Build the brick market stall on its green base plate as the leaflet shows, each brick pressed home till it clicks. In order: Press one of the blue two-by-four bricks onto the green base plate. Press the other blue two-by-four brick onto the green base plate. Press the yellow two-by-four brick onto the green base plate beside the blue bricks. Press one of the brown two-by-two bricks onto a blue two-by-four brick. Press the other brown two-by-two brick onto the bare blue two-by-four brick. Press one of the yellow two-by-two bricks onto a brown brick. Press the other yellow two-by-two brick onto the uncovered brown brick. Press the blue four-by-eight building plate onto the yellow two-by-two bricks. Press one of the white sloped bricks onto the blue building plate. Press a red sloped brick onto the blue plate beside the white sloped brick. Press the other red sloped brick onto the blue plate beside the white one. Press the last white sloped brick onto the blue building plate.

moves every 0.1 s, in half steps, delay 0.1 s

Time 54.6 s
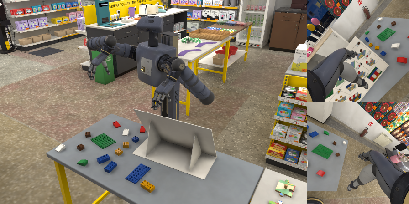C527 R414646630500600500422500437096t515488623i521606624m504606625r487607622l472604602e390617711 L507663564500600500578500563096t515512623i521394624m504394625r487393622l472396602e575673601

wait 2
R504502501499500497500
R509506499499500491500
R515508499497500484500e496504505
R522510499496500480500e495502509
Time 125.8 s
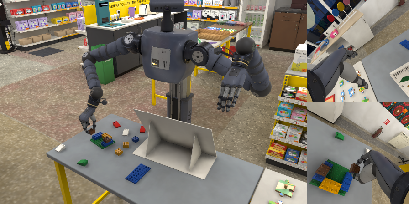C527 R404708572512599499427508432015t516526624i519566626m507545563r490542556l478542551e393628660 L568617476500600500557500583096t515512623i521394624m504394625r487393622l472396602e623627531

R519524530501508490500
R508524513501504492500
R502514505501502496500
hold
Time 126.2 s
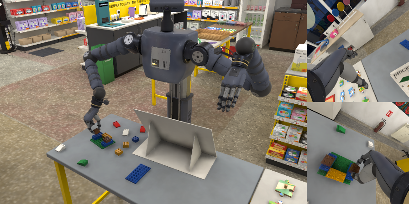C527 R408712578519598500425514436015t520526624i518566626m507545563r490543556l478542551e394627664 L568617476500600500556500583096t515512623i521394624m504394625r487393622l472396602e623627530

R500500500
hold
R500500500500498500500
R499500502500486506500e496490499
R499500504501474511500t501529490
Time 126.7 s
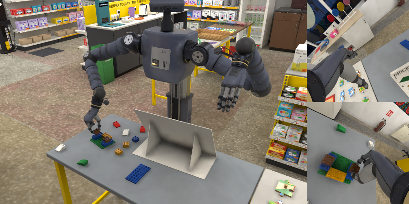C527 R408712578518598500425514435015t520526624i518566626m507545563r490543556l478542551e394628664 L568617476500600500556500583096t515512623i521394624m504394625r487393622l472396602e623627530

R499506504501480509500
R499512502
R502512501
R502508501
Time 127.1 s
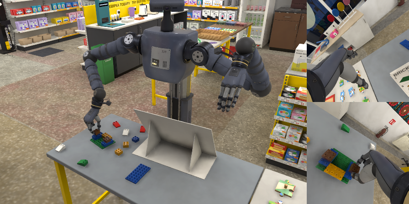C527 R408714578513599503432511427015t519526624i518566626m507545563r490543556l478542551e393627663 L568617476500600500556500583096t515512623i521394624m504394625r487393622l472396602e623627531

R504504499
R509502499499500502500
R511502499500500513500
R513502500501500522500
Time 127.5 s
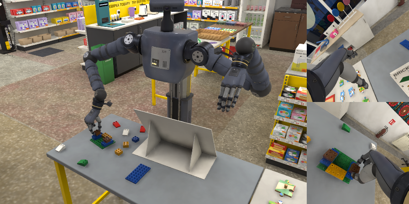C527 R409715578513599502432510427015t519526624i518566626m507545563r490543556l478542551e394628663 L568617476500600500556500583096t515512623i521394624m504394625r487393622l472396602e623627531

R513504500500500525500
R508506501500500523500
R504504499499500515500
R502504501
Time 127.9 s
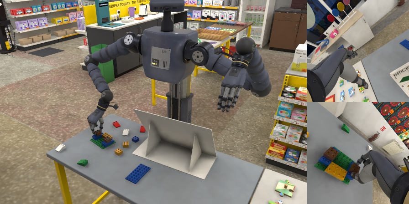C527 R410715578495600502431498427015t519526624i518566626m507545563r490543556l478542551e395633661 L568617476500600500556500583096t515512623i521394624m504394625r487393622l472396602e623627531

hold
hold
R500510500
R500518500
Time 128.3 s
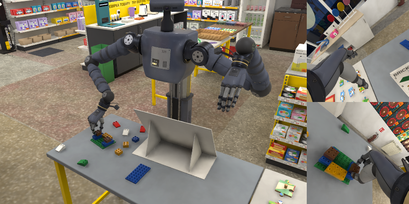C527 R410715578494600502432497427015t519526624i518566626m507545563r490543556l478542551e396634661 L568617476500600500557500583096t515512623i521394624m504394625r487393622l472396602e623627531

R499524502
R499526502
R499532502t500529490
R499536502
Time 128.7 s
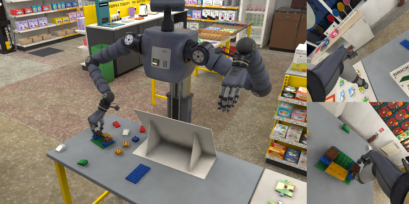C527 R411716578493600501432496427015t518526624i518566626m507545563r490543556l478542551e396634660 L569617477500600500557500582096t515512623i521394624m504394625r487393622l472396602e623627531

hold
hold
R497520503t501522494i502477492
R497506503t500508498i500492498
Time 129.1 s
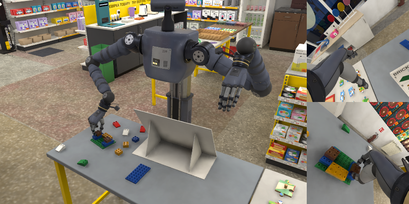C527 R411716578493600501431496427015t517526624i517566626m507545563r490543556l478542551e396635660 L569617477500600500557500582096t515512623i521394624m504394625r487393622l472396602e623627531

R499500504t500499500i500501500
R499498502t499498500i500502500
R499498502t500497500i501503500
R499496502t500496500i501503500
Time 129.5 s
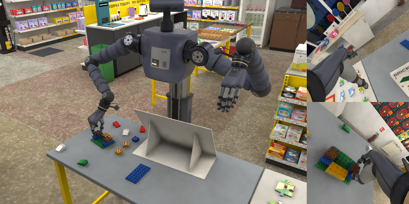C527 R411716578494600502431497427018t517524624i517568626m507545563r490543556l478542551e396634661 L568617476500600500556500583096t515512623i521394624m504394625r487393622l472396602e623627531

R497488501t499492500i499510500m500499505r500498503l500498503
R500478500500498500500i498508500m500499506r501497504l500499503
R506470496500494500500t498496500m500500506r500498506l501498505
R515468493500488500500m500500506l501499503
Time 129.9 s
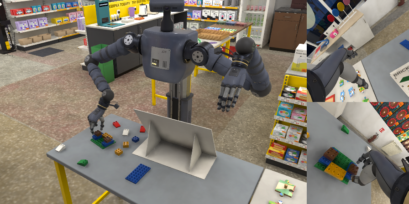C527 R411713578494600502432497426030t516516624i516577626m507544568r490540560l478541553e396633661 L568617476500600500556500583096t515512623i521394624m504394625r487393622l472396602e623627531

R533470484501480498500i499501500m500499505e491488489
R553476474501472496500r500500502l500500502
R567486464501468496500m500500502r500500502
R575496460501466496500r500500502l500500502
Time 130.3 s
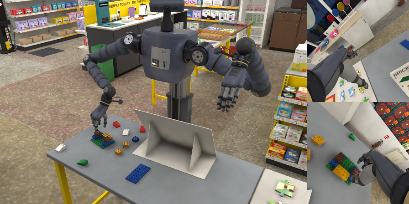C527 R419707574495600502445499416031t515515624i515578626m507543573r490540564l478540557e394631660 L568617476500600500557500583096t515512623i521394624m504394625r487393622l472396602e623627531

R579502459501466496500r500500502l500500502
R579506461501466496500
R578510463499466497500l501500501
R576512463499466497500e509526448
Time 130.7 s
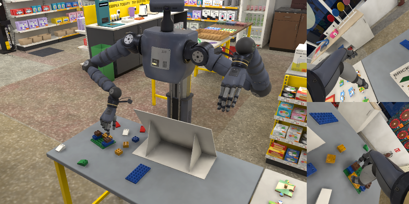C527 R436708566497600502468500405031t515515624i515578626m507544574r490540566l478540559e396638651 L568617476500600500556500583096t515512623i521394624m504394625r487393622l472396602e623627531

R572516463499466496500e507520448
R562520466499466496500
R553524476499466496500
R538524481499470497500
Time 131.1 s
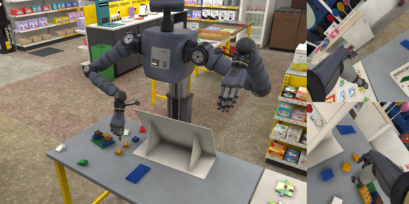C527 R451711559499600501492500400031t515515624i515578626m507544574r490540566l479540559e398643641 L568617476500600500556500583096t515512623i521394624m504394625r487393622l472396602e623627531

R523522489499476497500
R510518495499484497500
R503510499
R500504500500498500500
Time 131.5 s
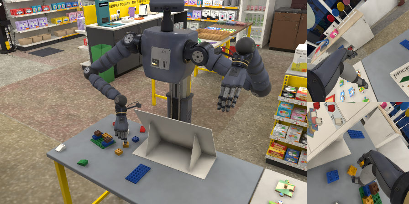C527 R455715556500600500507500400031t515515624i515578626m507544574r490540566l479540559e399644637 L568617476500600500556500583096t515512623i521394624m504394625r487393622l472396602e623627531

hold
hold
R500508500
R500518500t500504501i500495500
R500524500t500505501i500494500
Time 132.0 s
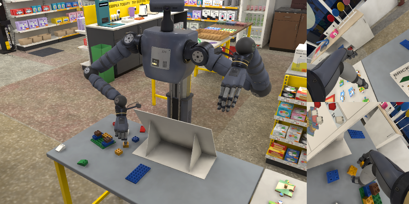C527 R455716556500600500508500400031t515515624i515578626m507544574r490540566l479540559e399644636 L568617476500600500556500583096t515512623i521394624m504394625r487393622l472396602e623627531

R499524502t500505500i500494500
R499520502t500505500i500494500
R498514499t500505500i500494500
R500508500t500504500i500494500
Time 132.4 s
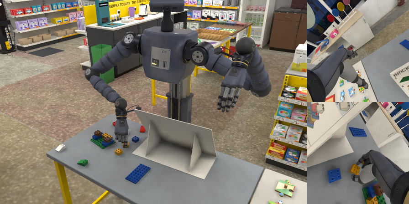C527 R455721557500600500508500400022t515521625i515571626m507544574r490540566l479540559e400646637 L568617476500600500556500583096t515512623i521394624m504394625r487393622l472396602e623627531

R500504500t500505500i500493500
Rt500506499i500494499
Rt501517495i502483494m500500498r500500498l500500498
Rt502527490i504474489m500500497r500500497
